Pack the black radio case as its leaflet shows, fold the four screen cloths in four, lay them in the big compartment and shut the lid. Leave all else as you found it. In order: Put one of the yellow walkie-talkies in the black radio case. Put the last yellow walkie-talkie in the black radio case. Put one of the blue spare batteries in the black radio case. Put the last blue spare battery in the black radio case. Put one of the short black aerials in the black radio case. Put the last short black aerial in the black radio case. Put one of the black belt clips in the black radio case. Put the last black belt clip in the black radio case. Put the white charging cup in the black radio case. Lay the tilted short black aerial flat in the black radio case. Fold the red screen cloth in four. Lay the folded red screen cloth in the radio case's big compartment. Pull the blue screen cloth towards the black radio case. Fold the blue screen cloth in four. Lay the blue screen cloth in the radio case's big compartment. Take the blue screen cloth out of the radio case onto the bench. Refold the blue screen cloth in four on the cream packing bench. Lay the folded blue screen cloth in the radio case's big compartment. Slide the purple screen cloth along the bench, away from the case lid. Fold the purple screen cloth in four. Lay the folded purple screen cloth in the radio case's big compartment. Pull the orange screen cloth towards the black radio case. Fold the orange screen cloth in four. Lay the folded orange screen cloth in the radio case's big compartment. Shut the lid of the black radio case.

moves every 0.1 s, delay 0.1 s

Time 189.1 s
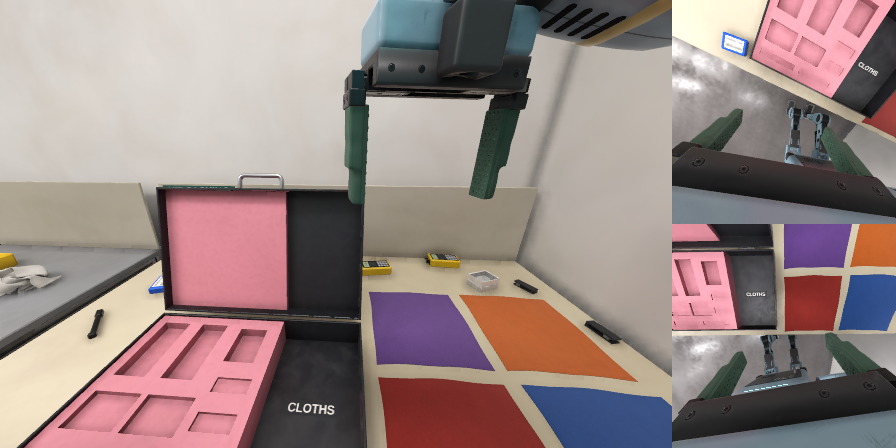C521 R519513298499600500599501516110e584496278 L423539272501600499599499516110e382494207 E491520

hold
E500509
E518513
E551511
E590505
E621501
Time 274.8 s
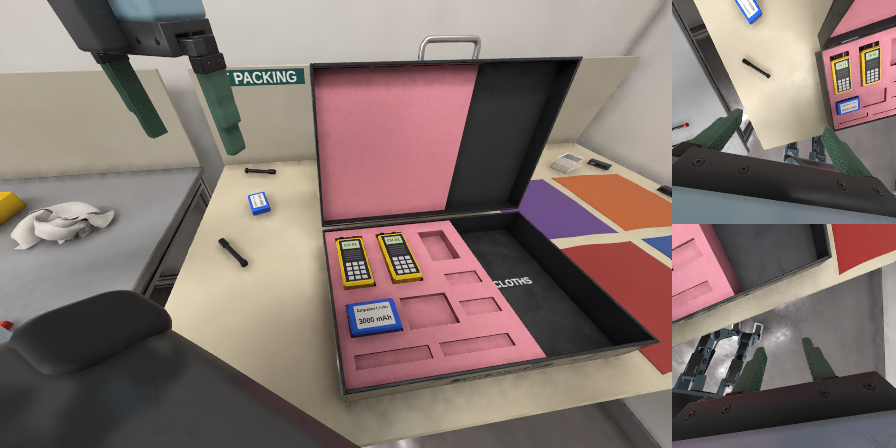C545 R595569252500600500600500502050e634537189 L458529312503600501593498464110e388486277 E525544

L479496515502490496500e485509492
L475497517502489495500e483512492
L472499518502488494500e481514492
L469500519502487494500e480517492
L467502520501486494500e480519492
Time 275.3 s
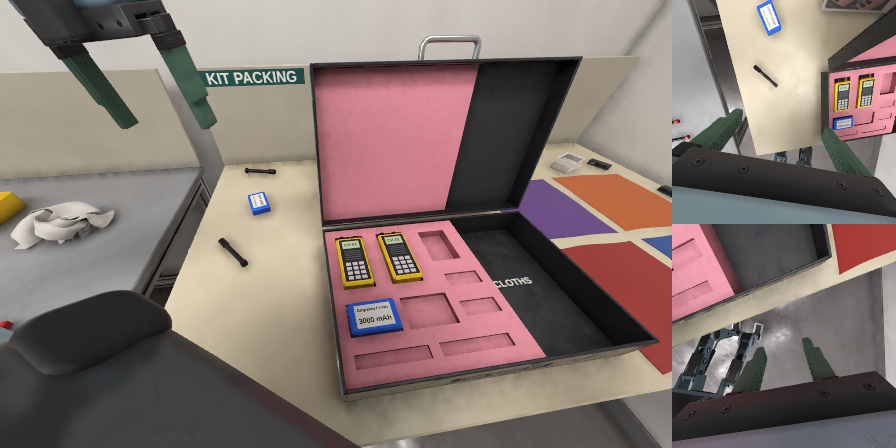C545 R595569252500600500600500502050e634537189 L445528321512599505598489483110e378493272 E525544

L465506520500485493500e480522493
L464509520500485493500e479525493
L463513519499486492500e480528495
L464518519498486492500e481531497
L467523519498486493500e484532500
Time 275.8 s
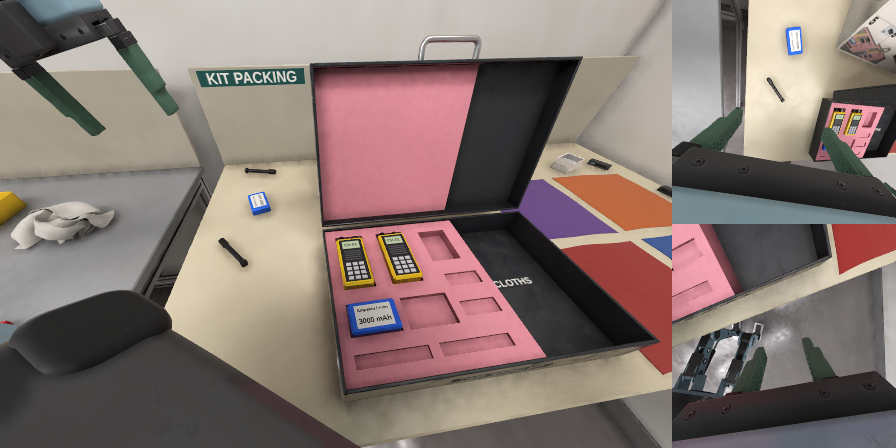C545 R595569252500600500600500502050e634537189 L425533332524597509596475510110e366508269 E525544

L470527519497487493500e486533501
L474531519496488493500e489535505
L480535519495489494500e492535508
L486538518494490495500e496535512
L492539518493492495500e499534514
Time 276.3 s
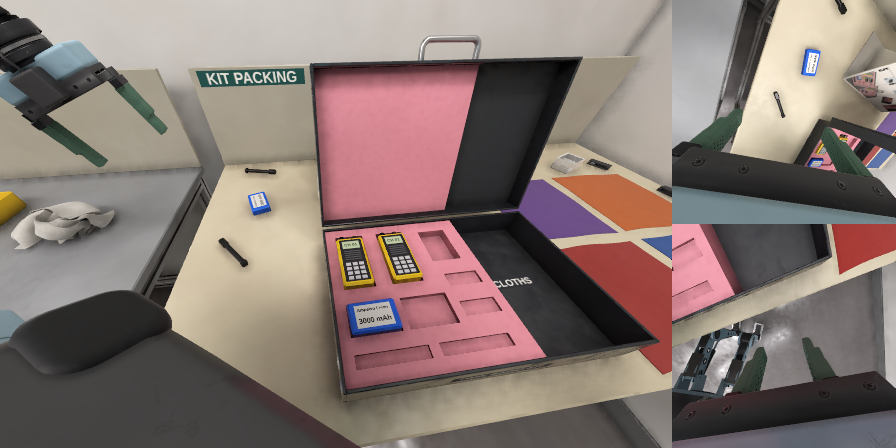C545 R595569252500600500600500502050e634537189 L412549342535593509587464534110e361527273 E525544

L499540518493494496500e503533519
L505539518494495498500e506530521
L511538518494496500500e510528523
L516536517494498501500e512525525
L520533517495499502500e515520526
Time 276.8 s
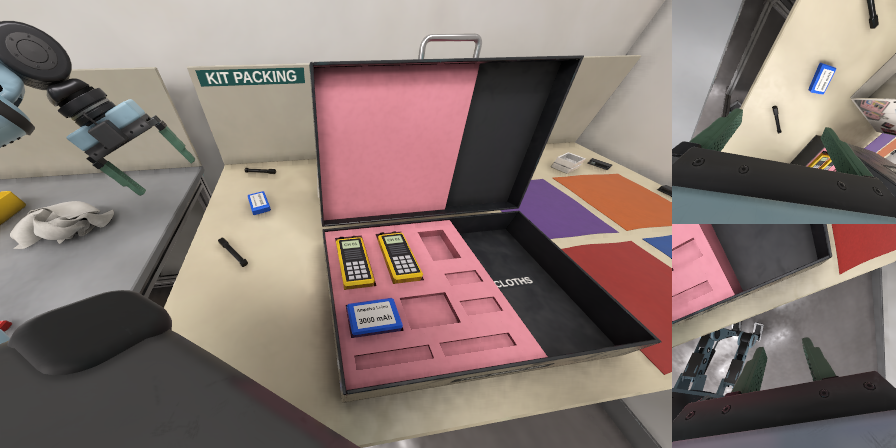C545 R595569252500600500600500502050e634537189 L414570352539592501582466547110e365543284 E525545

L523529517496500503500e517514526
L525525516496500504500e519512525
L525521515497501506500e520508524
L525519514498502507500e521504523
L524515514500502507500e521501522
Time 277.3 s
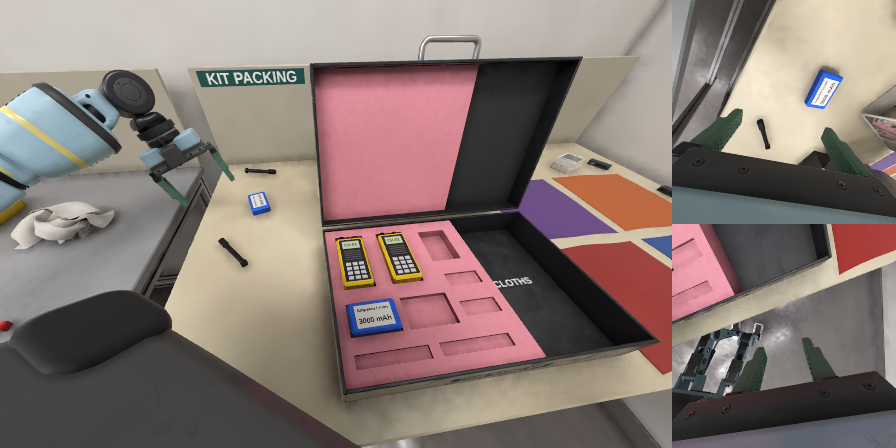C545 R595569252500600500600500502050e634537189 L427585360531595493584476548110e376549298 E525544

L522511513500502508500e521498520
L520507512501502508500e520496518
L519504512502502508500e519494516
L516503512502501508500e518493514
L514500511503501508500e517491513
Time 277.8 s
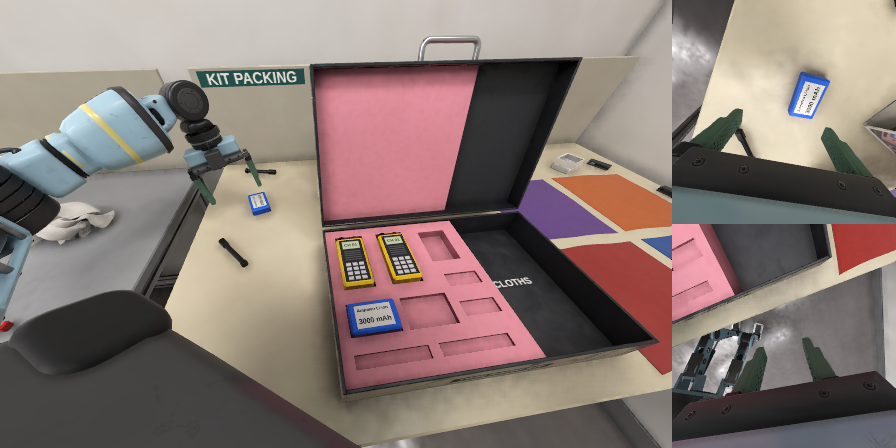C545 R595569252500600500600500502050e634537189 L438589367516598493589488544110e387546308 E525544

L511498510503501508500e515493510
L509498508503501507500e513493509
L507498507503501506500e511492507
L506497506502500505500e510493506
L505497505502500503500e508494505
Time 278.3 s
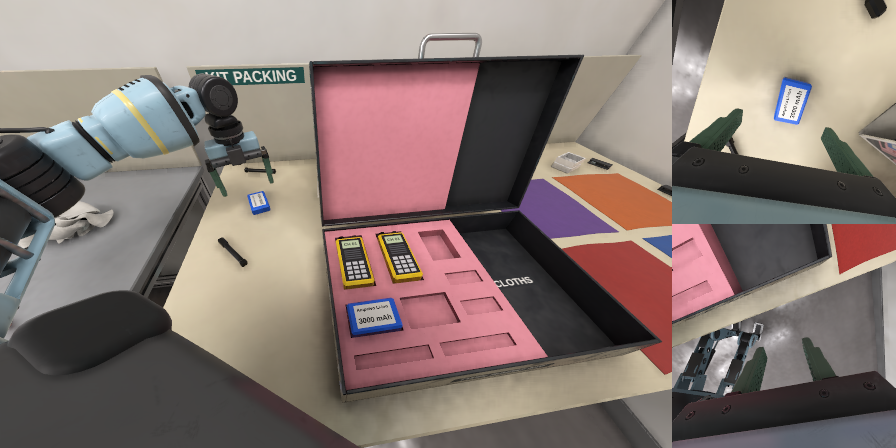C545 R595569252500600500600500502050e634537189 L443588372503600498590498543110e394542313 E525545

L503499503501500502500e505497503
L502498502501500501500e503497502
hold
hold
hold
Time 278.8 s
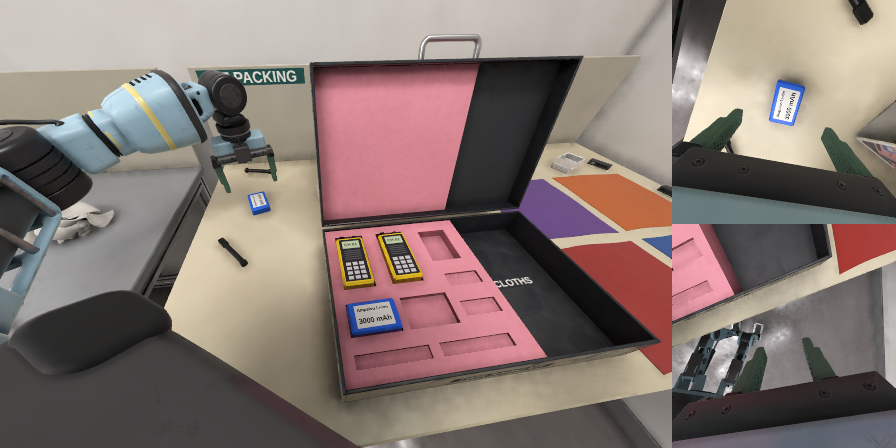C545 R595568252500600500600500502050e634537189 L444588373500600500590500543110e396541313 E525545

hold
L499503501500501500493
L499507502500501500480
L499511502
L500514502500501501483
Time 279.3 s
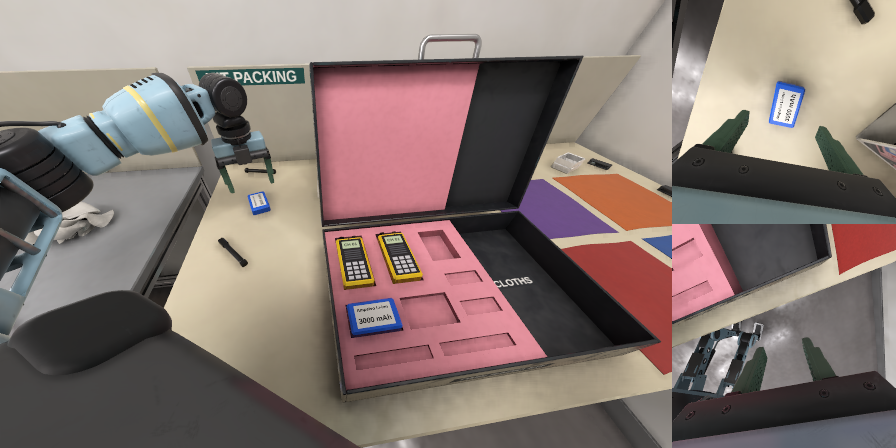C545 R595568252500600500600500502050e634537189 L444590374500600500591500542090e396542314 E525544

L500515503
L500515503501501500491
L499516502
L499516501
L500514501
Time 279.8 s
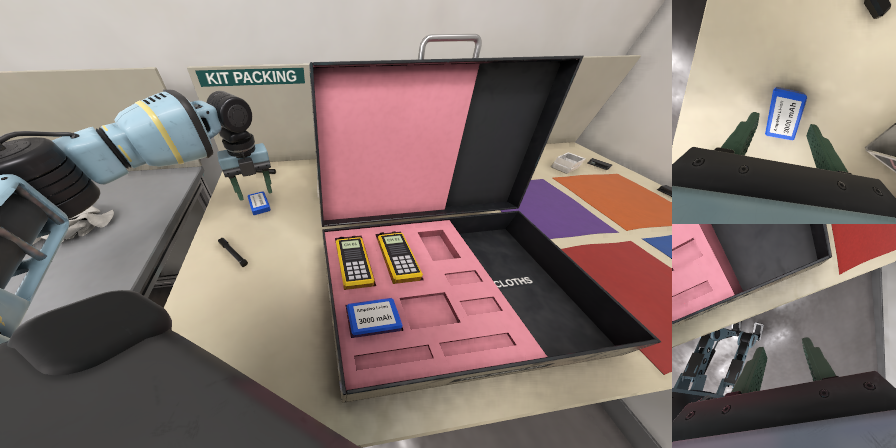C545 R595568252500600500600500502050e634537189 L444599375500600501591500541067e396545314 E525544

L500513501500500500497
L500510501
L500507500
L500504500
hold
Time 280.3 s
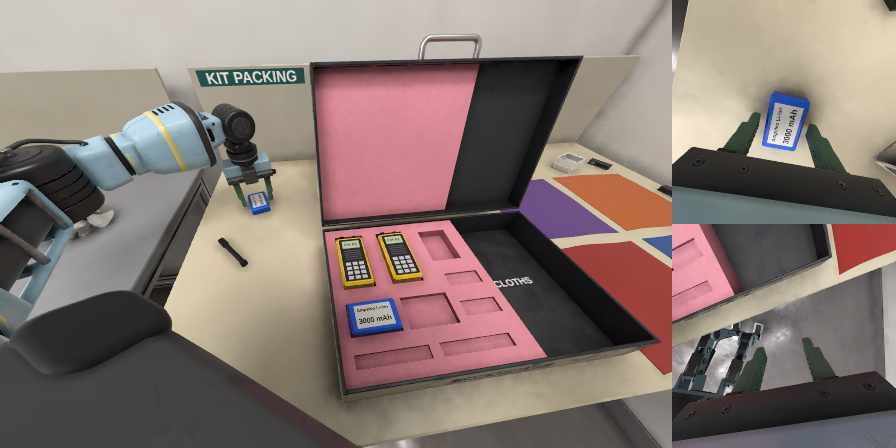C545 R595568252500600500600500502050e634537189 L444603375500600501591500541064e396547314 E525544

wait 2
L500500500500500500460
L500500500500500500460
L500500500500500500460
L500500500500500500460
L500500500500500500490
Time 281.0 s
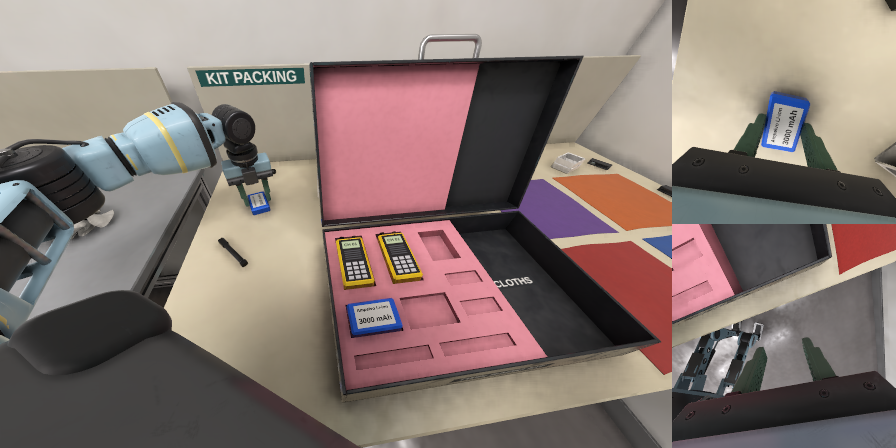C545 R595568252500600500600500502050e634537189 L444603375500600501591500541049e396547314 E525544

L500500500500500500490
L500500500500500500490
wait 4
L500490498
L500479495500501500500
L501471489500503500500
L501470481499505500500e490487494
L502474471499510500500
